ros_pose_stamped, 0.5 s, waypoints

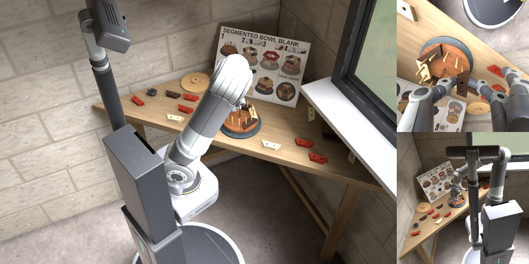R 438 204 121, 11 20 -97, -86 51 1, 21, tips 0 -24 176, 30 93 177, 0 20 178, -30 93 177. Base. Camera -348 -732 1355, 37 55 -75, 79 -61 -6
pose: {position: {x: 0.4382, y: 0.2039, z: 0.1209}, orientation: {x: -0.490, y: 0.864, z: 0.058, w: 0.098}}
gripper: {position: 0.0213}
thumb: {thumb_x: 0.0000, thumb_y: -0.0243, thumb_z: 0.1756}
index: {index_x: 0.0303, index_y: 0.0932, index_z: 0.1768}
middle: {middle_x: 0.0000, middle_y: 0.0204, middle_z: 0.1777}
ring: {ring_x: -0.0303, ring_y: 0.0930, ring_z: 0.1767}
base: {forward: 0.0000, left: 0.0000, turn_left: 0.000}

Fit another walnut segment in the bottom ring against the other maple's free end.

pose: {position: {x: 0.4377, y: 0.2051, z: 0.0990}, orientation: {x: -0.489, y: 0.864, z: 0.067, w: 0.101}}
gripper: {position: 0.0061}
thumb: {thumb_x: 0.0000, thumb_y: -0.0143, thumb_z: 0.1716}
index: {index_x: 0.0303, index_y: 0.0943, index_z: 0.1761}
middle: {middle_x: 0.0000, middle_y: 0.0053, middle_z: 0.1717}
ring: {ring_x: -0.0303, ring_y: 0.0945, ring_z: 0.1763}
